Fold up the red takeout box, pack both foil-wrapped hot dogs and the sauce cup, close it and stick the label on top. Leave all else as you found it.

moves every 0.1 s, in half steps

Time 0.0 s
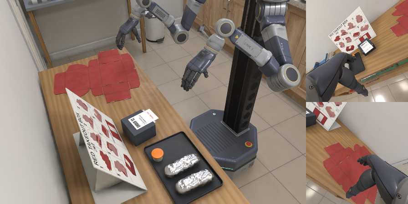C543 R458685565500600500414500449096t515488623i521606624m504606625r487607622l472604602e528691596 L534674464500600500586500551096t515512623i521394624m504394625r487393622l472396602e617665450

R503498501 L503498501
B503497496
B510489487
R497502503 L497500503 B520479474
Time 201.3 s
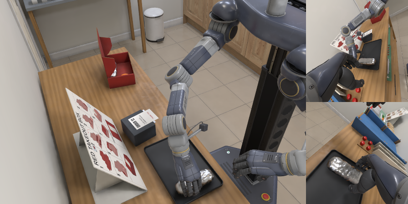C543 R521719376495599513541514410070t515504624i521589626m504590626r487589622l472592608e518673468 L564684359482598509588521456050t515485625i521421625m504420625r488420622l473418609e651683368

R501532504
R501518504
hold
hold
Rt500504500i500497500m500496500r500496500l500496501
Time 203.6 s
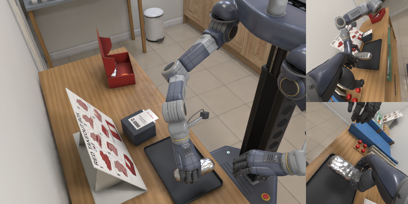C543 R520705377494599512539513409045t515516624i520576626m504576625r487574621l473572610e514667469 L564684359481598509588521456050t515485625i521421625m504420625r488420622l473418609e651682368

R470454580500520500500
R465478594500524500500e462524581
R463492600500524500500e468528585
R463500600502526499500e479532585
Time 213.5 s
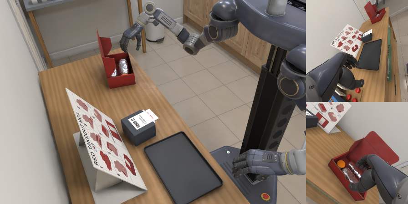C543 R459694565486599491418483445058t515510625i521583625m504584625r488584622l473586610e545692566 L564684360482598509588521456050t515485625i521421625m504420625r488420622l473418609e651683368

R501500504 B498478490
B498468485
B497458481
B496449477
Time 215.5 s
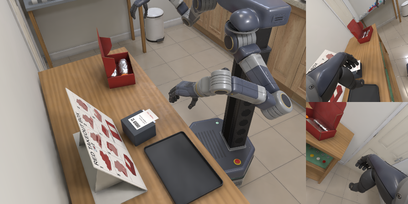C543 R466694667484599494408483465058t515510625i521583625m504584625r488584622l473586610e549691649 L521684443484598513575521437050t515485625i521421625m504420625r488420622l473418609e607683431

hold
hold
hold
R494488457496494500500 L477508530506508504500
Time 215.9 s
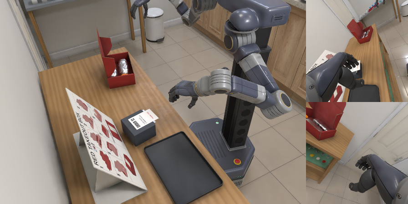C543 R466694668484599494408483465058t515510625i521583625m504584625r488584622l473586610e549691649 L521684444484598513575521437050t515485625i521421625m504420625r488420622l473418609e607683431

R486478418491486499500 L451514563512516508500
R480476403489484500500 L441518576514520510500e449524500
R480476403489484500500 L441518576516520509500e449522500
R483476404489484500500 L443518575516520509500e444524504
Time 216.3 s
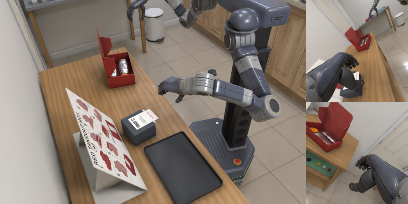C543 R462689648486598485412481456058t515510625i521583625m504584625r488584622l473586610e545693646 L508687459481595525564531430050t515485625i521421625m504420625r488420622l473418609e597688431

R483476404489484500500 L445516574515520511500e443524509
R483476404487484501500 L443516575515520511500e440522510
R483476404487486501500 L440518574514518510500e438520511
R481476405489486500500 L441518576514518510500e437516513
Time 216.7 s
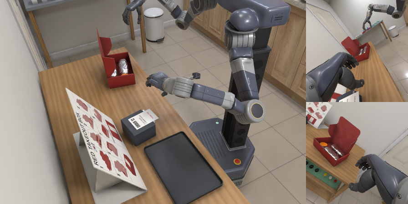C543 R458684626488596476418477448058t515510625i521583625m504584625r488584622l473586610e539693643 L494691476479590539551544426050t515485625i521421625m504420625r488420622l473418609e583692433

R482474402489484500500 L443518575514520510500e434514517
R483474404489484500500 L443518575514520510500e432512519
R483476404489484500500 L440518574515518511500e429510522
R480476403487484501500 L441516576517518511500e428506525
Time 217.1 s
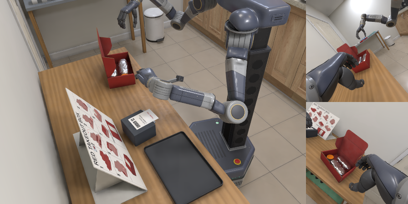C543 R454678604492594467424473440058t515510625i521583625m504584625r488584622l473586610e530692640 L481695493480583552536555424050t515485625i521421625m504420625r488420622l473418609e568694436

R480478403487486501500 L441516576514518510500
R482476402490486502500 L440518574514518510500
R480476403490484502500e455484478 L445522574514516510500
R477474404487484501500 L448534573509510507500
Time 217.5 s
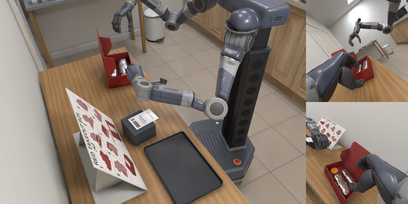C543 R450673582497591459432468434058t515510625i521583625m504584625r488584622l473586610e520689635 L467699511484576563521565427050t515485625i521421625m504420625r488420622l473418609e551695444

R470472409487482499500 L453548567504506505500
R454468417485480501500 L458558563e454498541
R436464428484478502500 L464564557e462500540
R427464436483476500500 L477558536e476504533
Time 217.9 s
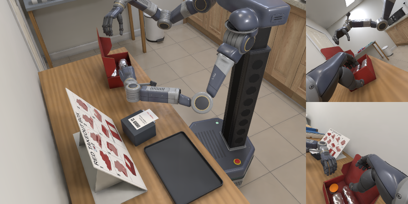C543 R439666563505586450442461428058t515510625i521583625m504584625r488584622l473586610e507682627 L457712525484574565518567428050t515485625i521421625m504420625r488420622l473418609e540695453

R422466442483478500500 L492546514
R420478453487484501500 L501524502
R418494465492490501500
R444502481 Lm500503500
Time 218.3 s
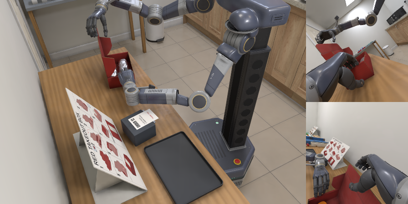C543 R422662552513581443452454425058t515510625i521583625m504584625r488584622l473586610e493666614 L456717527483574566518568429052t515485625i521419625m504417625r488420622l473418609e540696456

R479502495499500503500 Li500502500m500505500
hold
Lm500506501
Lm500506501
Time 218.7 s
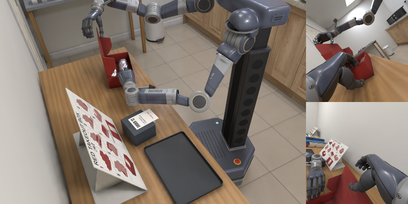C543 R419662551512581442453453425058t515510625i521583625m504584625r488584622l473586610e492664612 L456717527483573566517568429051t515485625i521420625m504418625r488420622l473418609e540696456

R500500500 Li501502500m500506500
R500514500501500497500 Lm500507500
R496548500502500495500 Li500502501
R496566501499500503500 Lm500508500
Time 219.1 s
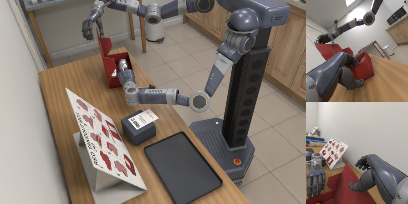C543 R418667551514581443452455425058t515510625i521583625m504584625r488584622l473586610e492666611 L456717527483573566517568429051t515485625i521421625m504418626r488420622l473418609e540696456

R504544500495500526500e524552512 Li500502500m500508499
R512514504492500546500
R515504505488500554500 Lm500509499
R514504503488500554500 Li500501500
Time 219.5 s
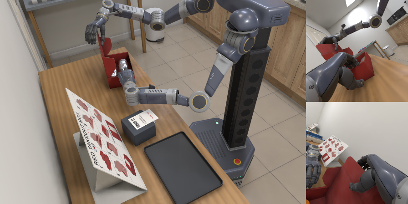C543 R419673551491578438467439428058t515510625i521583625m504584625r488584622l473586610e499679614 L456717527483573566517568429050t515485625i521422626m504419626r488420622l473418609e540696456

R511506500488500552500
R511506502488500554500t500499500i500502500m500501500r500501500l500502500 Lm500509499
R517508504492498559500t499499500
R521510505494494562500t497497500i501503500m500503501r500503500l500503499 Li500500499
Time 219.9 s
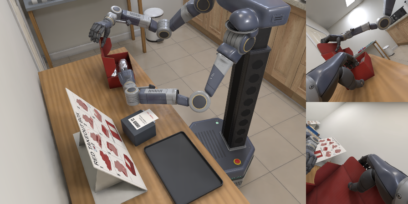C543 R421673552461562432496425434060t520509625i520586625m504584625r488585622l473588610e507692612 L456717527483573566517568429050t515485625i521422626m504419626r488420622l473418609e540696456

R519516506496494562500t494496499e532536488 Lm500510498
R517520506496494562500t491493499i502503500m500504500r500504500l500503499e528530489 Li500499500
R517524506499494558500t490491499i502503500
R515528507501496553500t489488499i502503500m500504499r500504500l500503499
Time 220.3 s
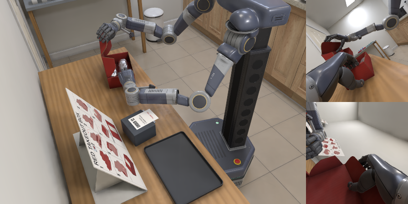C543 R425675554440537429532429437064t520510624i520590625m504588625r488588622l473591609e514699610 L456717527483573566517568429050t515485625i521421625m504420625r488420622l473418609e540696456

R511528507502496544500t489487499i502503500m500503500
R508530505503496535500t490485498i503503500m500504500r500504500l500503499
R506530504504498526500t492487498m500502500l500501500 Lm501510498
R506528504504502511500t495490499i503498501m500499500r500499500l500499501
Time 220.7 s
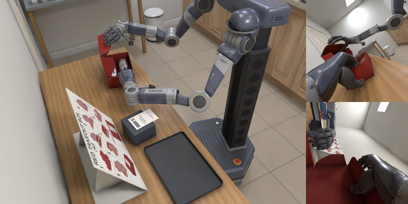C543 R427680555433520429550441436075t511503624i521594625m504592625r487592622l472594608e518703607 L456717527483573566517568429050t515485625i521421625m504420625r488420622l473418609e539696456

R509522501498512490500t498492499i502499500m500499500r500498500l500499501
R513518499490520474500t504505501i500495501m500498500r500494500l500498501
R516514496488524468500t506516501i500491501m500498500l500496501 Li499499500m500510498
R514512492490526467500l500497501
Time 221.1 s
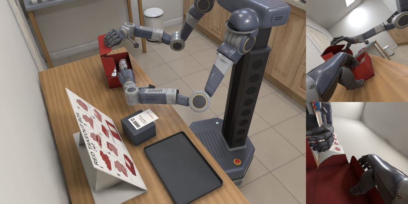C543 R429683556427527437532432434074t512504624i521596625m504590625r488588622l473590609e527709605 L456717527483573566517568429050t515485625i521421625m504420625r488420622l473418609e539696456

R514512492489526466500t503513500i500489501m500498500 Lm500511499
R514512492489526466500m500498500
R514508492489526466500t500493500i501494500m500499500r500502500l500501500
R514506491487526466500t500493500i501492500m500497500r500499500l499500500 Li501500500
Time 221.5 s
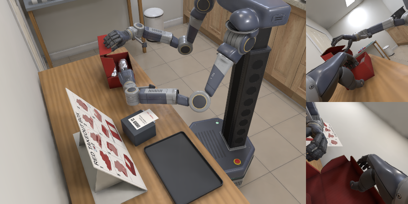C543 R432685555424541449500422437060t515515624i520592625m504588625r487587622l473589609e538714602 L456717527483573566517568429050t515485625i520420625m504420625r488420622l473418609e539696456

R514506491487526466500i501492500l499500500 Lm501511498
R513506489489526466500i500491500l499501500
R513504489489526466500i500490500l500502499
R511504489488526468500t500501500i500496500r500496500l500497499
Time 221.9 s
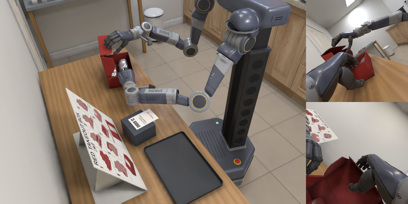C543 R435685553427555460469421448064t515508624i521588625m504586625r488586622l472589609e545716599 L456717527483573566517568429050t515485625i521420625m504420625r488420622l473418609e539696456

R508504488487526466500t500506500i500496501m500499500l501495500
R508504488487526466500t500508500m500498500l500496500
R507504489489526466500
R502510489488526473500
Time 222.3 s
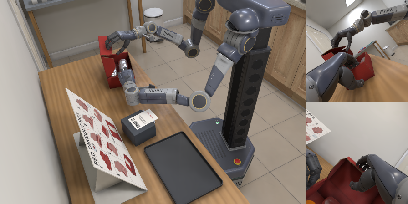C543 R437685552433566467446425461058t515514624i521587626m504587625r488582622l473584609e545716596 L456717527483573566517568429050t515485625i521420625m504420625r488420622l473418609e539696456

R496522489488528496500
R492532490490524512500r500499500
R490536491491512516500r500499500
R487536494493504515500
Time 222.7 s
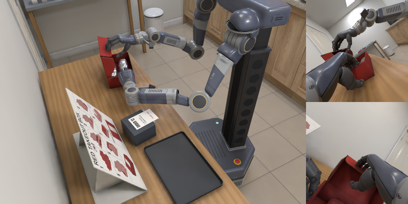C543 R436689550425561473443421479055t515516624i521585626m505588625r487583622l472584609e552718594 L456717527483573566517568429050t515485625i521420625m504420625r488420622l473418609e539696456

R485534495494500513500t500504500i500496500m500492500l500499500 Lm500512498
R493520498498500501500t501505500i500495500l500497500
R516492503505500479500t501506499i500495499r500499500l500497500
R536462506512500463500t500507498i500495499m499490499r500498500l500497500
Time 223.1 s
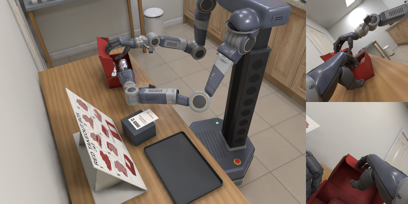C543 R436690550425560473444420479047t516521624i521580626m504585625r488582622l473581609e553718594 L456717527483573566517568429050t515485625i521420625m504420625r488420622l473418609e539696456

R552442506513506456500t500508498i500494499m500490499
R552432506513510455500t500508499i500494500m500491500r500498500
R532426505513512455500t500491502i500500501m500497501r500497500
R511426500513512455500m500501501
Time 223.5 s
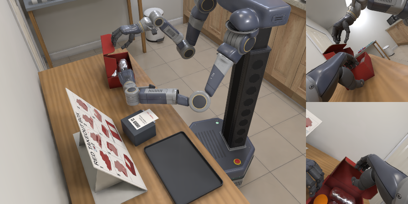C543 R447677552447583484420444477033t516527623i521574625m504575625r488580622l473580609e532712590 L456717527483573566517568429050t515485625i521420625m504420625r488420622l473418609e539696456

R491430499512512453500i500503500m500502500e339398469
R472440500513510450500
R446464510513506450500
R427488515511502451500
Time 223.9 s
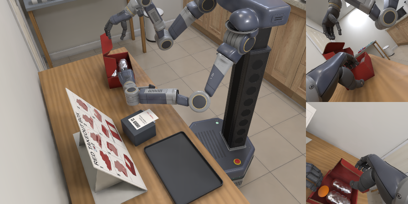C543 R441666552479598496404479479046t515516625i521577625m504577625r488578622l473580609e503690584 L456717527483573566517568429050t515485625i521420625m504420625r488420622l473418609e539696456

R421504517510502453500
R424510514510500458500
R434514506507500463500 Lm501512498
R443516496506500466500
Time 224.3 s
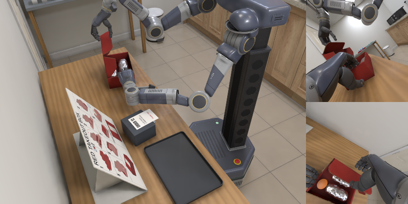C543 R426667555514599503403514479046t515516625i521577625m504577625r488578622l473580609e491669582 L456717527483573566517568429050t515485625i521420625m504420625r488420622l473418609e540696456

R452516492506500472500
R473510497503500486500
R494506500
hold
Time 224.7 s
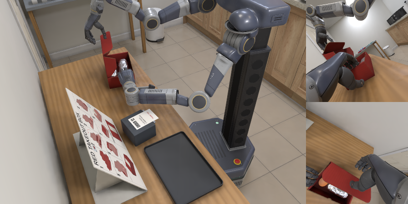C543 R420669554528596506406528480046t515516625i521577625m504577625r488578622l473580609e489658580 L455717527483573566517568429050t515485625i521420625m505420625r488420622l473418609e540696456

hold
R500500500
hold
R504510500 Lm500512497
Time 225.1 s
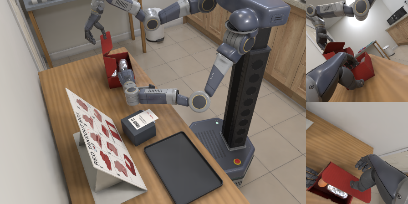C543 R420670554527596506406527480046t515516625i521577625m504577625r488578622l473580609e489659580 L455717527483573566517568429050t515485625i521420625m504420625r488420622l473418609e540696456

R510524503
R516530503
R520524503
R540532509 Lm500512498
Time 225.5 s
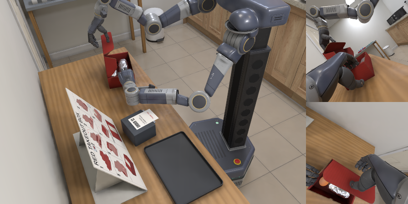C543 R424675555526596506406527480046t515516625i521577625m504577625r488578622l473580609e490665580 L456717527483573566517568429050t515485625i521420625m504421625r488420622l473418609e540696456

R565550514
R563554515500500504500t500500499
R540542509499500513500
R524534506497500520500
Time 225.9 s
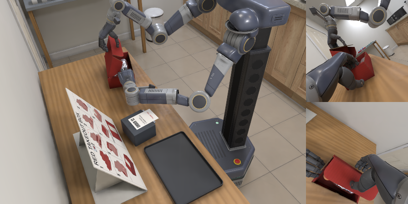C543 R435685557519598505404520480046t515516624i521577625m504577625r488578622l473580609e498682583 L456717527483573566517568429050t515485625i521420625m504421625r488420622l473418609e540696456

R523534504494498524500t499500500
R523532504494498524500 L505500492
R521526505496500523500 L510482481i500501500
R519520506495500521500 L517472470
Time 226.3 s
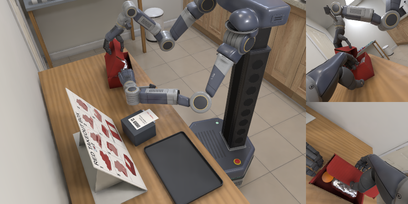C543 R439691558502600501402502479048t515515624i521577625m504577625r488578622l473580609e508695586 L457714524483574565518567428044t515485625i521420625m504432623r488420622l473418609e541696455

R521518505495500521500t500503500 L521468464m500493502
R521520505495500521500t500503501 L524472461m500490502
R520522503495500521500 L526474462m500490502e521496475
R519522504496500523500 L520480473
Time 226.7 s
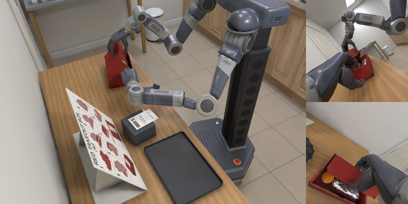C543 R442694559485599497403485479047t514515625i521578625m504577625r488578622l473580609e518705589 L462709516483574565518567428049t515485625i521421625m504422625r488420622l473418609e546696449

R517524504496500523500t501503500 L508492488
R517524504495500521500 Lm500499500
R514524503495500521500
R514524503496500523500
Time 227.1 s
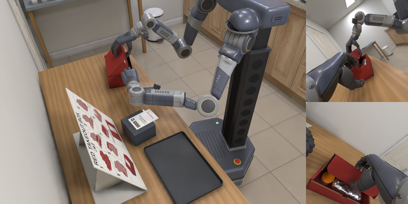C543 R445699560469595494407469480046t514516625i521578625m504578625r488578622l473580609e533712591 L462708515484574565518567428049t515485625i521421625m504421625r488420622l473418609e546696449

R514526503496500523500i500499500
R514528503494500524500m499500500
R514530503493500526500
R514528503495500527500
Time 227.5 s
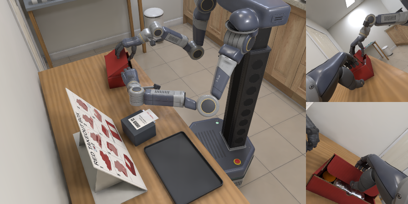C543 R448704560452587490415451482047t515516625i521578625m503578625r488578622l473580609e551717593 L462708515484574565518567428049t515485625i521421625m504421625r488420622l473418609e546696449

R514524503497500525500m500499500
R514518503498500507500
R514508503502500482500t501502499
R509502501504500477500i500497501
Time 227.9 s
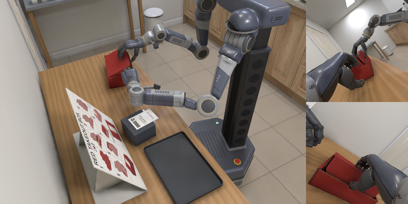C543 R450706561453588490414452482050t515515624i521580625m503580626r488578622l473580609e558718593 L462708515484574565518567428049t515485625i521421625m504421625r488420622l473418609e546695449

R504500500m501496499
Rt500507500i500497500m501497500r500496500l500496500
Rt500508500i500496499
L503498501
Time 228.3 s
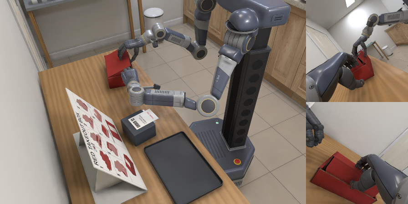C543 R451706561455589490413454482046t515518624i521579626m504580626r488576622l473576609e556718593 L462708515484574565518567428049t515485625i521421625m504421625r488420622l473418609e546696449

R503504501502500489500t500507499i500495499m500496499r500499500l500498500
R504504500505500474500
R504506500507500467500t500504499r500499500
R505508502507500463500t500501500i500498500l500499500
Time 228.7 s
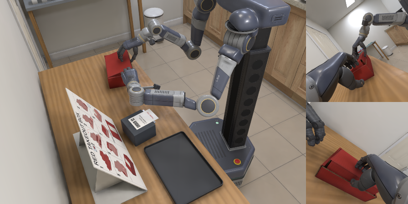C543 R452708561473596494406472480040t515523624i521576625m504579625r488575622l473575609e547717592 L462708515484574565518567428049t515485625i521421625m504421625r488420622l473418609e546696449

R505508502507500463500t500499500
R503508501508500465500t500496501m500498500r500503500l500505500
R501512502506500466500t500494501i500502500m500499500
R500514500506500470500
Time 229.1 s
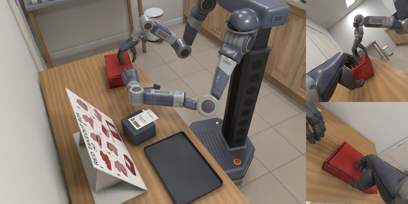C543 R453710561499600500402499479044t515519625i521577625m504578625r488577622l473579609e532712591 L462708515484574565518567428049t515485625i521421625m504421625r488420622l473418609e546696449

R500510500505500479500m500499500
hold
hold
hold
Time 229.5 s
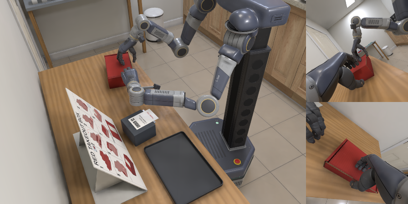C543 R453711561505600501402505479046t515517625i521578625m504577625r488578622l473580609e528710590 L462708515484574565518567428049t515485625i521421625m504421625r488420622l473418609e546696449

R507468502 L518482496
R510438503499500503500t500505499i500497500m500496500r500495500l500496500 L533468492
R506442504496496512500t500506499i500495500m500495500l500495500 L540462491
R500464506492490524500t500506500m500495500r500495500 L542464486499498498500
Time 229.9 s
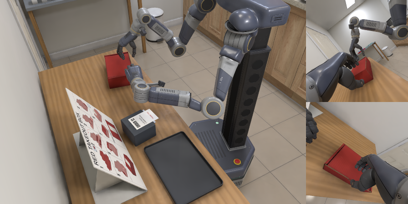C543 R454701562499600499403499477038t515521624i521574625m504573625r488573622l473576609e524708590 L468702513483574565518567428049t515485625i521421625m504421625r488420622l473418609e551697446

R497474508492488531500i500496500m500496500r500496500l500495500 L548470463494492496500e547500472
R497474508490490531500t500502500i500496500m500497500 L555476436489484493500e564498465
R498474505490490530500t500509498i500495499m500497499 L558478422486480490500e572500469
R498476505490488531500t500501500i500498500m500499500 L560480422486480490500e569498474
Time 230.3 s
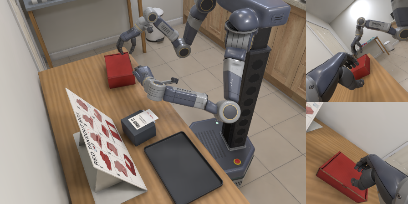C543 R452695562476597491408474470027t515527624i521569625m504569625r488570622l473572609e532712592 L480697499480580556531559426050t515485625i521421625m504421625r488420622l473418609e565697440

R497476508490488531500t500508498i500496499m500498499 L559480424486482490500e565492475
R497478508492490529500t500496501i500500501m500500501 L557480425485482489500e562488477
R498486505494494517500 L557480425485480489500e561486479
R499496503498498505500t500495501 L558480422484480491500e559484482
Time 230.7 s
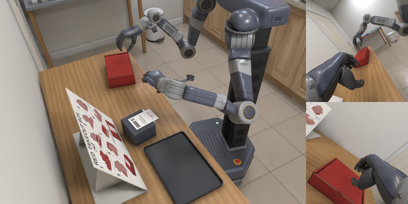C543 R450691563461591484416458466029t515525624i521569626m504569625r488570622l473572609e539715593 L493693482478588543547548426050t515485625i521421625m504421625r488420622l473418609e580696436

L559480424484482491500e558482484
L557480425486482490500e554478486
L557480425486480490500e553476488
L557480425486480490500e551474489
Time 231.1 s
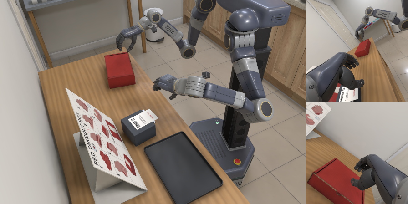C543 R450691563461591484416458466030t515524624i521569626m504569626r488570622l473572609e539715593 L506689464479593530561537429050t515485625i521421625m504421625r488420622l473418609e593692433

L557478425485480489500
L557480425485480489500
L555480426484480491500
L552480429486482492500e543470494
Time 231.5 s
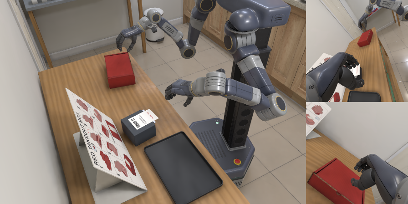C543 R450691563461591484416458466030t515524624i521569626m504569626r488570622l473572609e539715593 L518685447482597516574524437050t515485625i521421625m504421625r488420622l473418609e604686432

L533488458492490495500
hold
hold
hold
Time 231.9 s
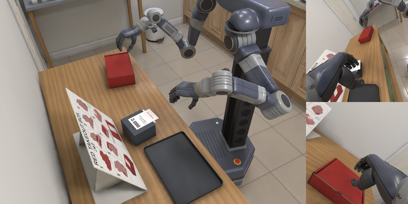C543 R450691563461591484416458466030t515524624i521569626m504569626r488570622l473572609e539715593 L521684443483598514576521438049t515485625i521421625m504421625r488420622l473418609e607684432

hold
L503498501
R503498503
R504498505
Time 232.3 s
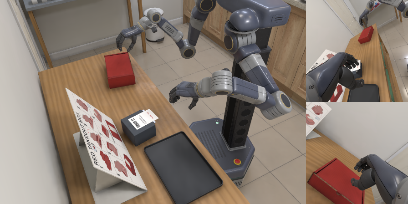C543 R450691563461591484416458466030t515524624i521569626m504569626r488570622l473572609e539715593 L521684443483598514576521438049t515485625i521421625m504421625r488420622l473418609e607683432

hold
hold
hold
B499503500
B498510500
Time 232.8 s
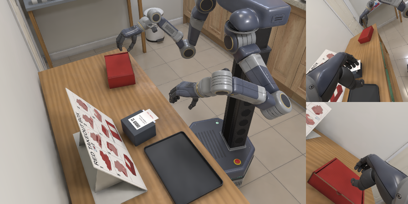C543 R450691563461591484416458466030t515524624i521569626m504569626r488570622l473572609e540715593 L521684443484598514576521438049t515485625i521421625m504421625r488420622l473418609e608683431

B495521501
B492532501
R505496492 B490541502
B488549502
